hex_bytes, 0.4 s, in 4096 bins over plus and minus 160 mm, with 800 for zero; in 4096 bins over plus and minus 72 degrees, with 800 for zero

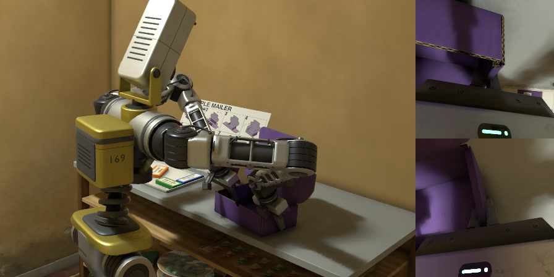R 264 745 1621, 39 87 30, 61 1 -79, 9. L 122 729 1802, 40 86 31, -61 0 79, 9. Base. Camera 768, 1 28 96, 100 -5 0

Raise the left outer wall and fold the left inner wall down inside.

800800800800800800FFF8868088E47FF7FC801ECC800800800
